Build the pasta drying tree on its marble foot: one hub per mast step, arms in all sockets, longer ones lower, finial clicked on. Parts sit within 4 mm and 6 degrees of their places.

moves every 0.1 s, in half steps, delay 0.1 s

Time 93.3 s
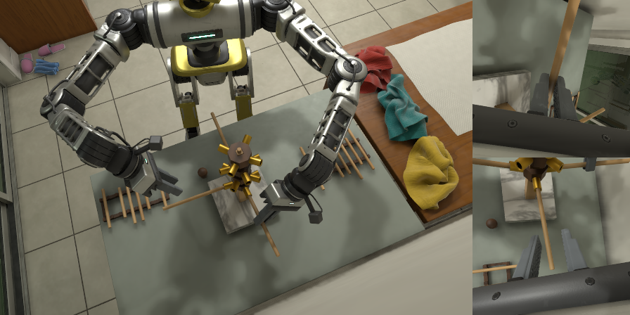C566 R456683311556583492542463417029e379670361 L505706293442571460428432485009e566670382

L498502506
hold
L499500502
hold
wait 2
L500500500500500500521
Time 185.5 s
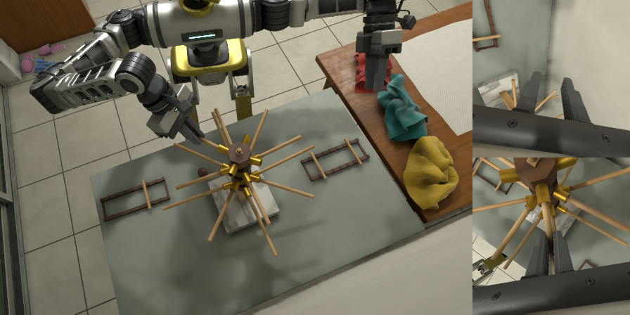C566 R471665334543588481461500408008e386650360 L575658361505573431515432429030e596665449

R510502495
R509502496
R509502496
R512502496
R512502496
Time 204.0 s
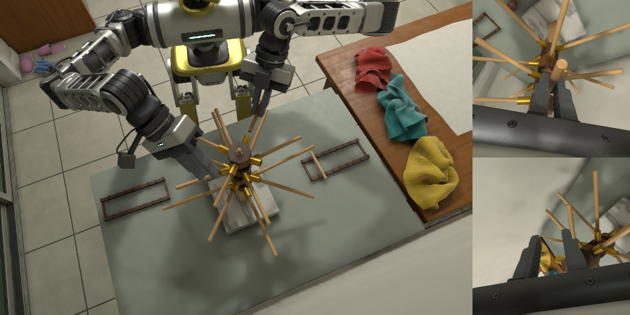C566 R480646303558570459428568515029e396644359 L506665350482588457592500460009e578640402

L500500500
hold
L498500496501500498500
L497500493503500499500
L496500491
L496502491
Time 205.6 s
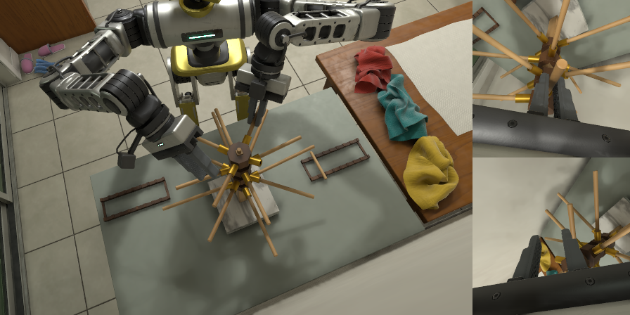C566 R480646304558570459428568515029e396644359 L503666344482589458592500461009e575640398

L496502491
L496502491
L495502492
L497502493
hold
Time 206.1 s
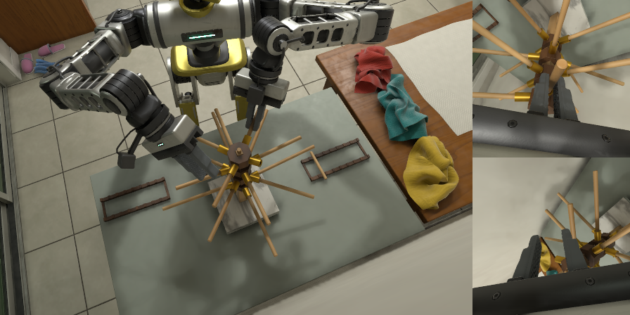C566 R480646304558570459428568515029e396644359 L502666342482589458592500461009e574640396

hold
hold
L500500500500500500521
hold
hold
hold
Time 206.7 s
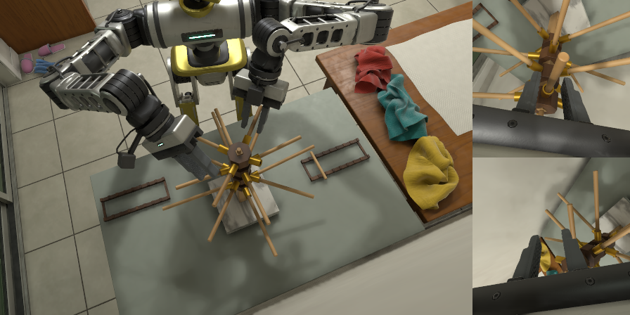C566 R480646304558570459428568515029e396644359 L502666341482589458592500461030e573640396

L502492504
L504476512
L508458517500498500500
L512448519501498503500e503476518
L523448512504494509500
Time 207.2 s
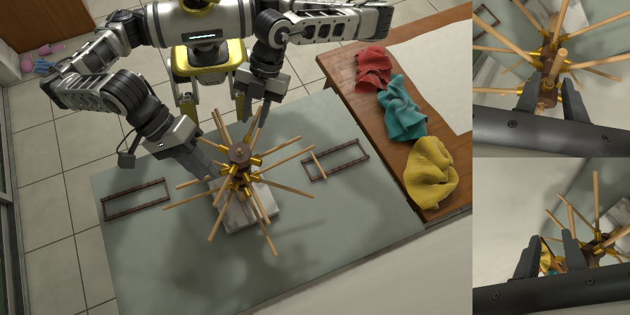C566 R480646304558570459428568515029e396644359 L503661344482589457592500461030e573638397

L542452498508486517500
L561474493514482519489
L574508499520480513500
L577544509523478505500
L576574517522478495500
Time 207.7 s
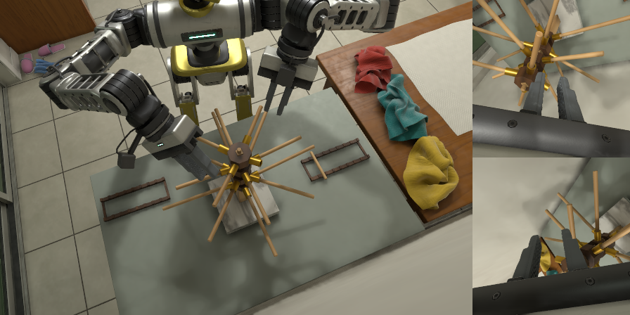C566 R480646303558570459428568515029e396644359 L516653345476590464595515474019e579639403

L572592524520480487500
L565600524515482484500e530532535
L558604525511482483500
L553604524507482485500
L550606522504482486500
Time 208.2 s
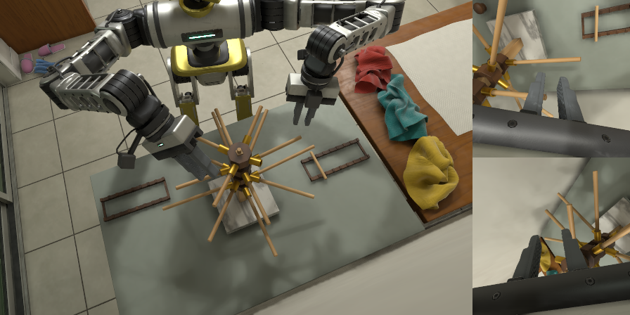C566 R480646303558570459428568515029e396644359 L534675350489596475599509493019e588649412

L547608520500482486500
L544608516496480488500
L543608515494478491500
L540608511492478495500
L538610507490476496500e510526532
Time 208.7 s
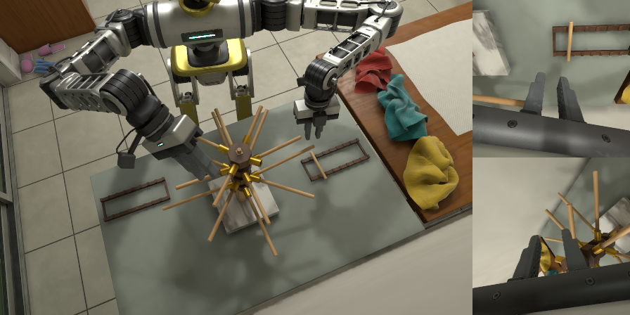C566 R480646304558570459428568515029e396644359 L547705355506597475599497512019e593661422

L536604504488476500500
L530594498486478500500
L524576496487482501500
L515552495492488502500
L509528496496494502500
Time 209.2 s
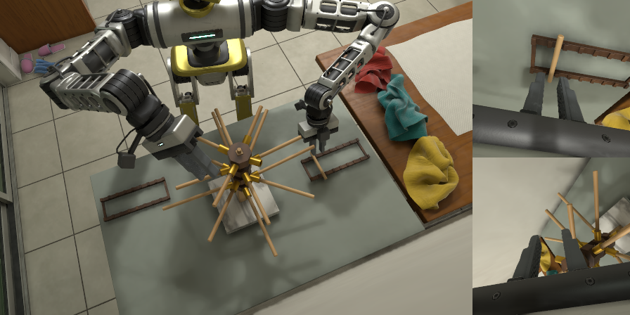C566 R480646304558570459428568515029e396644359 L557735356514593467594499534019e595668428

L504510498
L500502500
hold
hold
L503518492498500499500
L508538484
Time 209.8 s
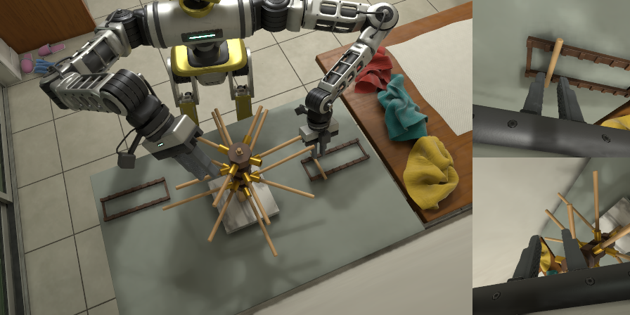C566 R480646304558570459428568515029e396644359 L558739356514593465593500537019e595669429

L509548482
L506546483
L505536484
L504524490
L500512496
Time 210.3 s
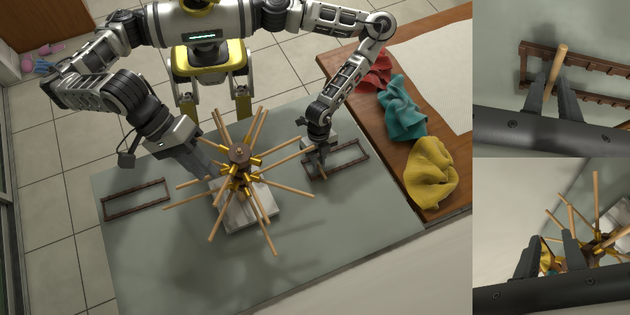C566 R480646303558570459428568515029e396644359 L560750352514593465593500537019e594672423

hold
hold
L502500501500500500481
hold
hold
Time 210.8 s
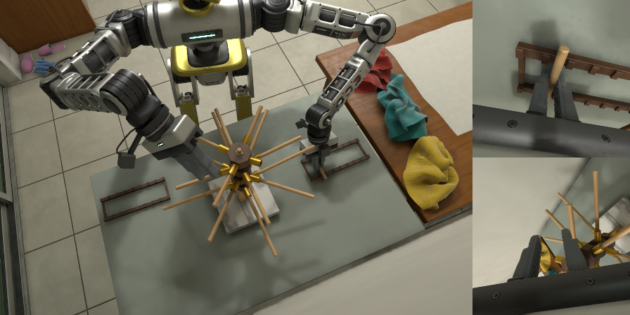C566 R480646304558570459428568515029e396644359 L560752351514592465593500537010e594673423

hold
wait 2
L500480500
L499462497
L507458485492506502500
L516462467482512505500
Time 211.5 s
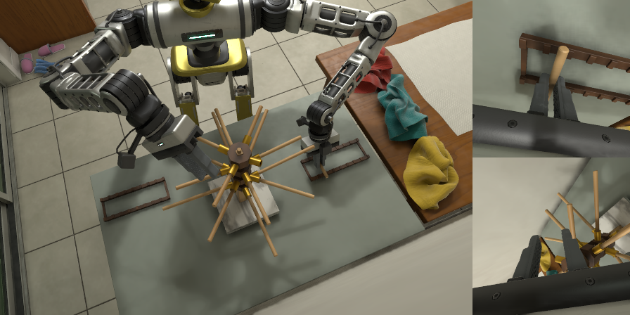C566 R480646304558570459428568515029e396644359 L560746350514592464593501536009e594672424

L525458442472522506500
L530448419462534504500
L526434410455546496500
L518416407456554484500e502486504
L503402417460556473500e500484493
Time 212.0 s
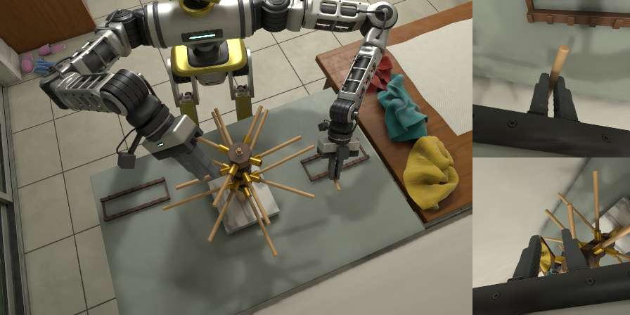C566 R480646304558570459428568515029e396644359 L567732331497576435600507504009e595670431

Re499500502 L490396430464554463500e498482485
L477392443469552455500
L468388454473552450500
L458392466475550449500
L452394475477550450500
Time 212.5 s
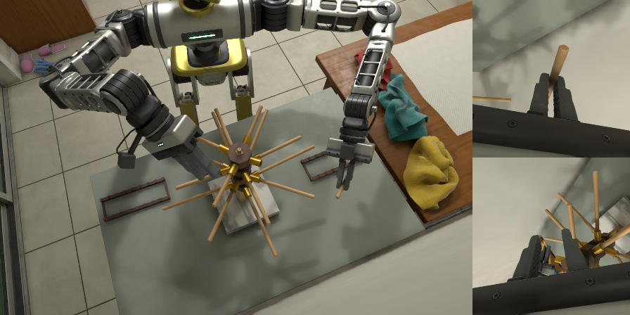C566 R480646304558570459428568515029e396644359 L562702315485558420583464458009e595665427

L445398482478552448500
L440402486478552448500
L435408490478554453500e488468474
L435416494479556458500
L436426497480556461500
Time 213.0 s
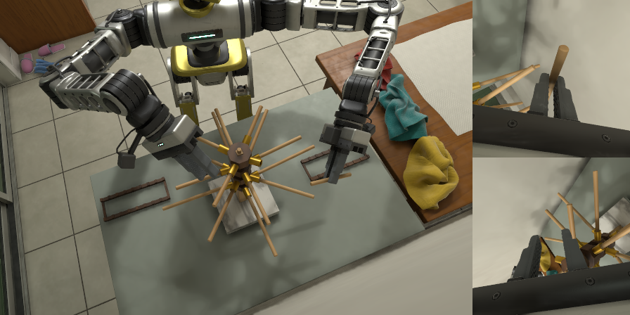C566 R480646304558570459428568515029e396644359 L545675310470551420530425441009e592658420

L434438499479556463500
L434454499476558466500
L437470498476556471500
L446492499476546475500
L455508500478534482500
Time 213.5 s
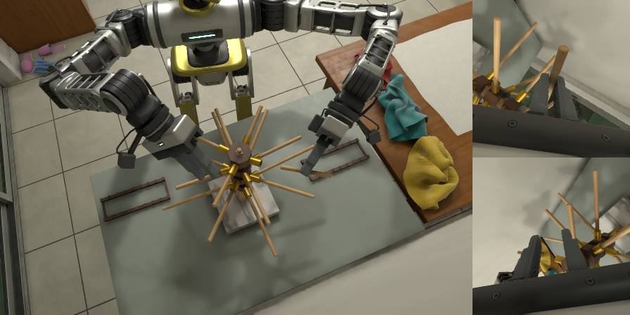C566 R480646303558570459428568515029e396644359 L528662310446549432475413457009e588655411

L464512505486518491500e497502493
L470510510
L483504508
L495502504
hold
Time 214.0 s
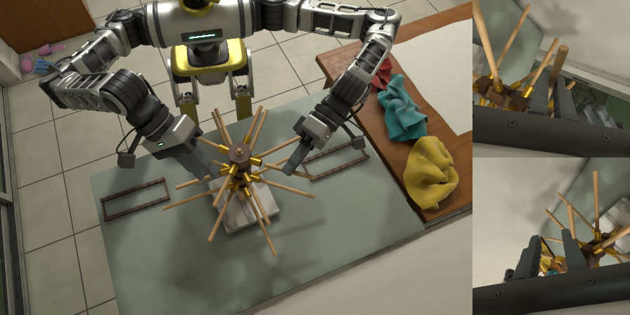C566 R480646304558570459428568515029e396644359 L520664311441547434466412468009e587655408

hold
hold
L497500501501502498500
L494500501501504498500
L491500504
L491502504
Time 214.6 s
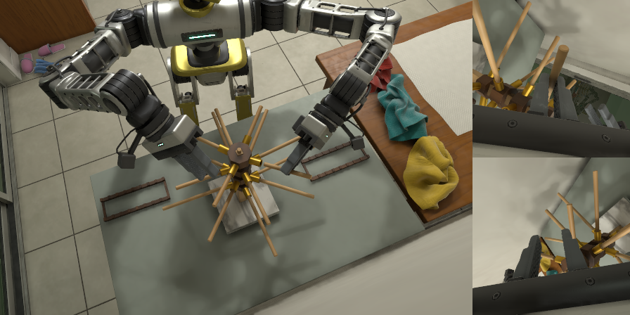C566 R480646304558570459428568515029e396644359 L519664312440548435465412468009e587655408

L491502504
L491502504
L491502504
L490502505
L490502505
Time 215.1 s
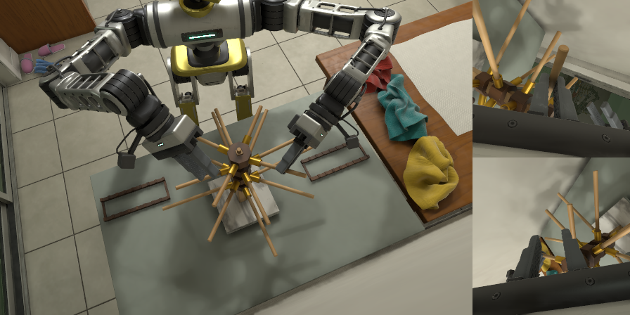C566 R480646304558570459428568515029e396644359 L517664313440548436465412468009e587655408

L491502504
L491502504
L491502504
L491502504
L492502505
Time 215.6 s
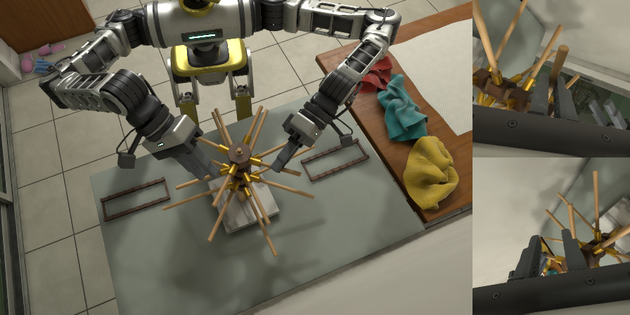C566 R480646304558570459428568515029e396644359 L514665314440548435465412468009e587655407

L492502505
L491502504
L491502504
L492500505
L496500502
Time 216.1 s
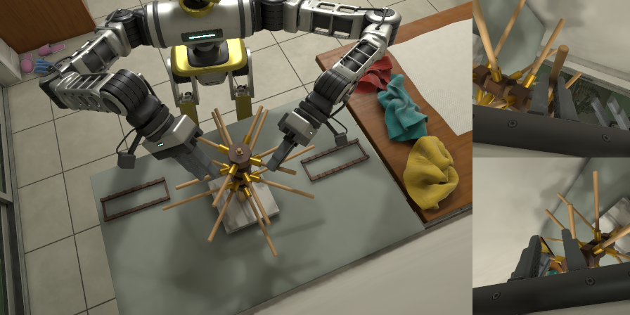C566 R480646303558570459428568515029e396644359 L512666315440548436465412468009e586654407

hold
hold
L500500500500500500521
hold
hold
hold
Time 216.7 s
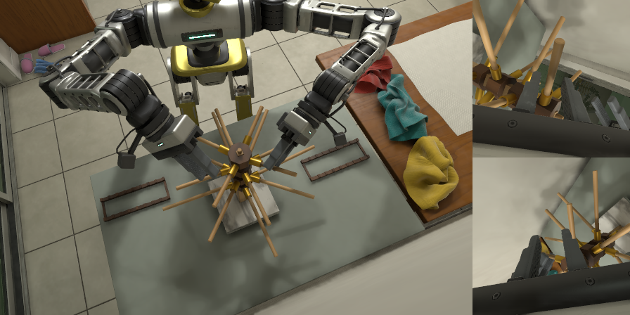C566 R480646304558570459428568515029e396644359 L511666315440548436465412468030e586654407

R493504496497502498500 L506494506
R480510490490504496500 L517486518
R460520482483504494500 L530478531
R439532473473504495500 L541476540503500499500
R421546471466504498524 L558486543506500494500
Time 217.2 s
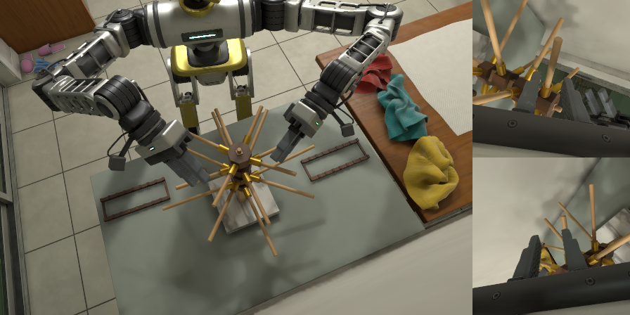C566 R476648301559566453430571512029e389647360 L515663319440548435465412468030e588655411

R413558473464500501500 L581504548513500487500e521504556
R411568480464494508500 L599524549519502481500e518506554
R411576487465488518500 L607542544523502479500e513508544
R417584497470482526500 L610552539527500477500
R425590510473476532500 L611556537528500475500
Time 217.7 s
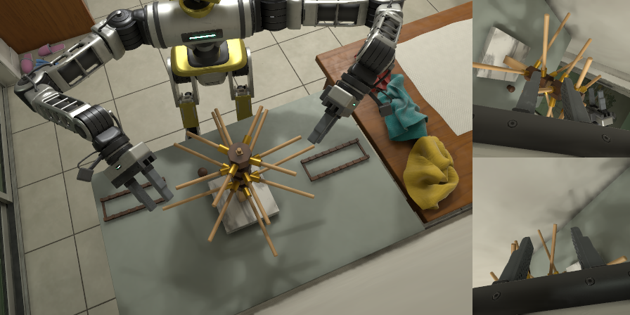C566 R450667295558549435426564482053e365663370 L541667333448565444452424455030e594657425

R436596523477470537500 L606558534528500475500
R449600536479464541500 L598556529524500477500
R464604550481460542500 L579544521519500481500
R481602564483456541500e474512538 L553530514516500486500
R496598573487454539500e482508529 L530518509510498492500
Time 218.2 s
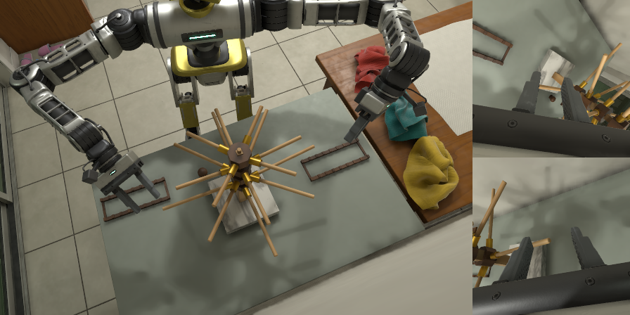C566 R436695305559557442421528446053e351671384 L566680341463584460440446441030e595660430

R511594580491454532500e486510522
R523590583492456524500 L504504500501500498500
R534582585493458519500 L501500498
R543576586494462513500
R552568587494468506500
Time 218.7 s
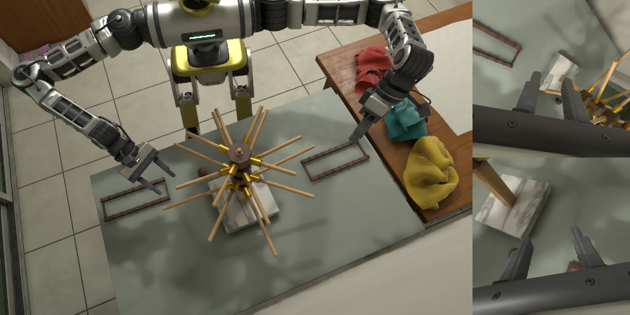C566 R441719327563568462446504416053e348675390 L568682342465586463439449440030e595660430

R554564584496474500500
R555556575495478497500
R547544556496484495500
R534532536499492494500
R522520518
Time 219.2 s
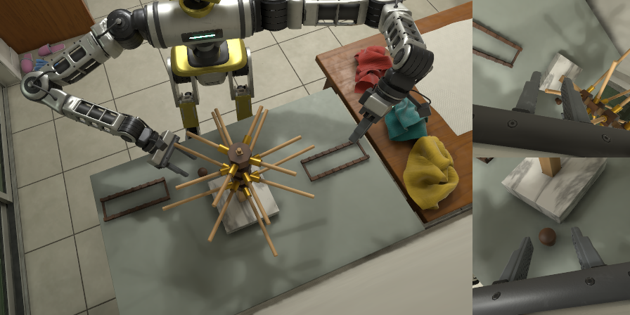C566 R455734346571565473465500407053e350683388 L568682342465586463439449440030e595660429

hold
R502500501500500500500
hold
hold
R508520495e508506491
R517542492498500499500e518520483
